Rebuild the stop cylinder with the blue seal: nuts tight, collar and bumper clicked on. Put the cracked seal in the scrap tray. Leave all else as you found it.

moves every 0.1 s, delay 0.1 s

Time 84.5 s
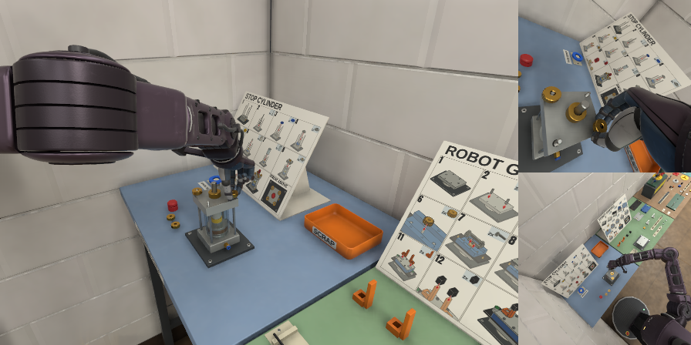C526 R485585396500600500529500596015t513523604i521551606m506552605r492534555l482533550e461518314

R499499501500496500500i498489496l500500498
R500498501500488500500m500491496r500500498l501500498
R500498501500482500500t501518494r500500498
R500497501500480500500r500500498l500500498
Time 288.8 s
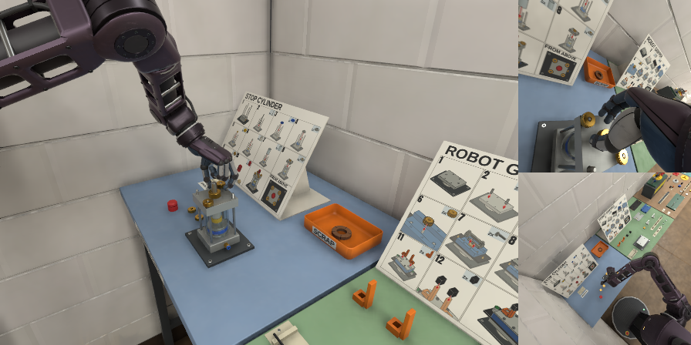C526 R478584403499600491599500489026t513519604i520560605m505556604r491534556l482533550e457499356

R503501523i500502500
R493501522t509504501i500501500
R476502519t513508501
R469502508t511509500
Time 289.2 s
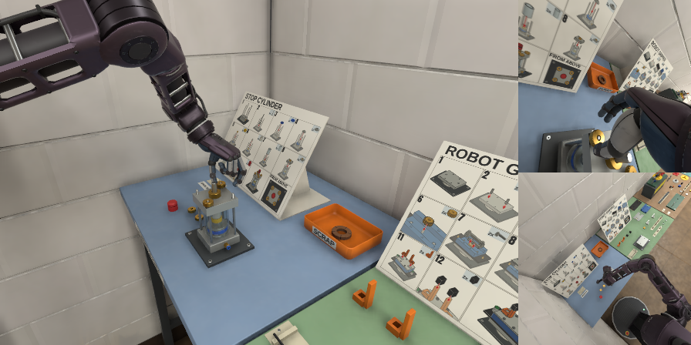C526 R480584411499600491599500489035t506512604i520560605m505559605r491534556l482533550e456501362

R476499492t502502500
R487497479t498500500
R492497472t497499500e503490483
R502497474t498499500m498487497e503492483
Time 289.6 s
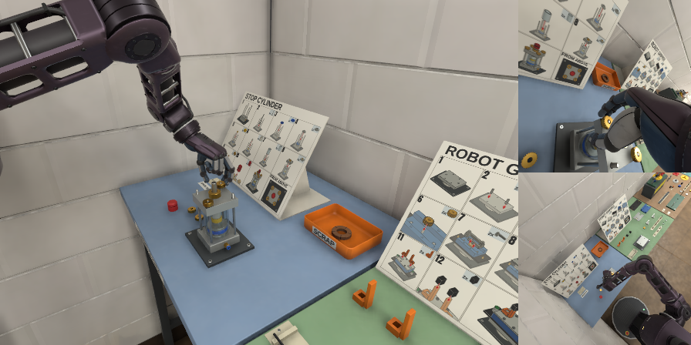C526 R472584411500600492599499489033t515520605i520561605m507571607r491534556l482533550e455499363

R519498481m499487497
R528499494i496489499m500496499
R523501510i499496500m500501501
R511503520i500499500
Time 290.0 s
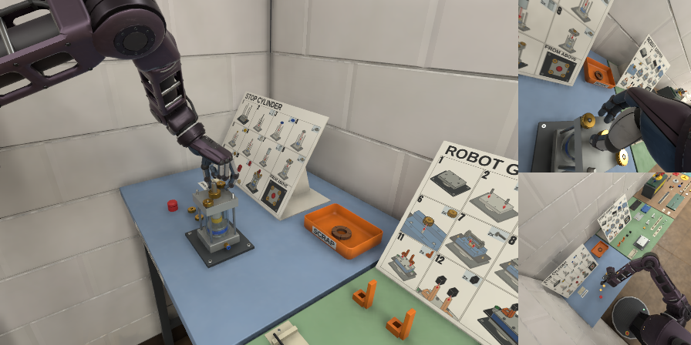C526 R478584403499600491599500489027t513519605i520560605m505557604r491534556l482533550e457498357

R503502523i501501500
R492501523t508502500m500501500
R475501521t516503501i500501500
R467504510t517502501e492494514
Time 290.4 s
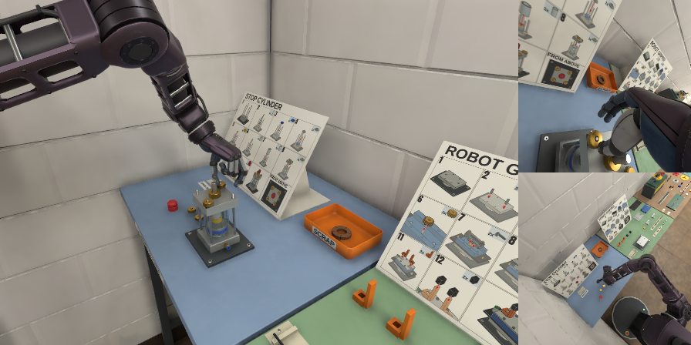C526 R480584410499600491599500489029t501518603i520559605m505560606r491534556l482533550e456501362

R476501493t508500501e497491499
R488497479t499500500e502491487
R492497472m499492498e505493481
R501498473m497486497e505495481
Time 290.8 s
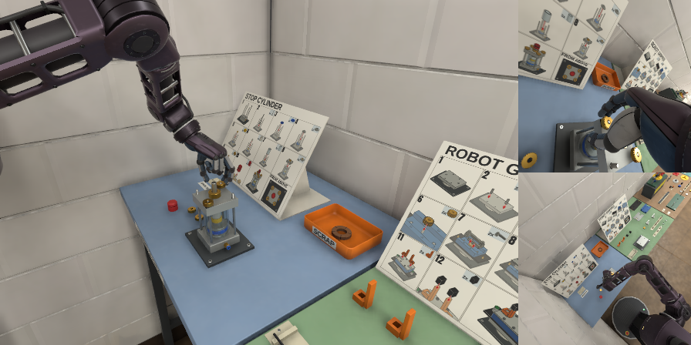C526 R472584411500600492599499489034t516519605i520560605m508571607r491534556l482533550e455498363

R520499478i497498500m498484497e506501483
R529500487i494493499m499486496
R524500505t499499500i497495499m500498500
R511502519i499499500m501503501
